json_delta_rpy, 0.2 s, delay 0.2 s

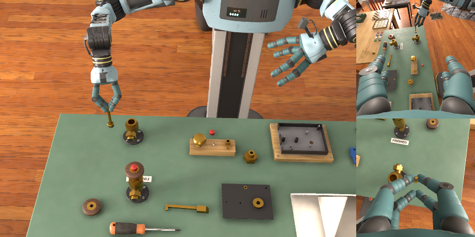R 487 -442 144, 48 11 -87, 23 -97 0, 1, tips 19 -8 131, 19 10 131, -19 6 130, -19 -5 130. L 481 54 363, 5 -80 -59, -99 1 -11, 112, tips 19 66 131, 19 -66 131, -19 -66 131, -19 66 131. Base. Camera 1370 -155 1159, -64 -4 -77, -8 100 1

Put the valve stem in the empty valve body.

{"right": {"position": {"x": -2.1, "y": 16.8, "z": -2.0}, "rotation": {"roll": 0.0, "pitch": -0.2, "yaw": -1.8}, "grip": 0.00}}
